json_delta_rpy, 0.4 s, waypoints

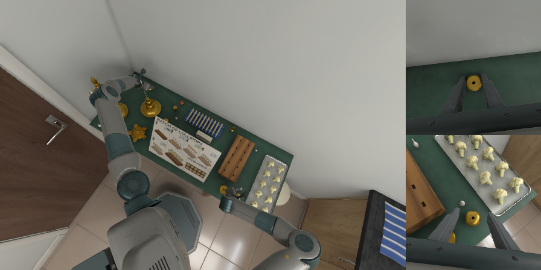R 510 -24 73, 49 -10 -87, -20 -98 0, 68. L 361 952 17, 42 28 -86, 55 -83 0, 37. Base. Camera 214 106 1227, 24 25 -94, 87 -49 9

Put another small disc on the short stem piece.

{"right": {"position": {"x": -0.3, "y": 0.2, "z": 0.3}}, "left": {"position": {"x": -0.6, "y": -0.1, "z": 5.6}, "rotation": {"roll": 0.1, "pitch": 0.1, "yaw": 0.0}, "grip": 0.21}, "base": {"forward": 0.0, "left": -0.2, "turn_left": -0.1}}
